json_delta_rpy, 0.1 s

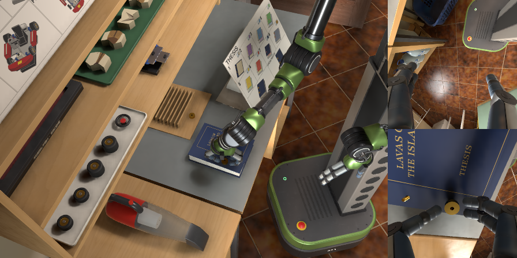R 510 36 54, -5 0 -100, -95 32 4, 35, tips 0 -27 129, 12 25 131, -12 26 130. L 137 223 118, 28 1 -96, -96 -3 -28, 126, tips 0 75 145, 12 -74 147, -12 -74 147. Base. Camera 670 798 1485, -4 -55 -84, -98 19 -8

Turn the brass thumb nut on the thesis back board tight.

{"right": {"position": {"x": 0.3, "y": 0.2, "z": -0.1}, "rotation": {"roll": -0.2, "pitch": 0.2, "yaw": 10.5}}}
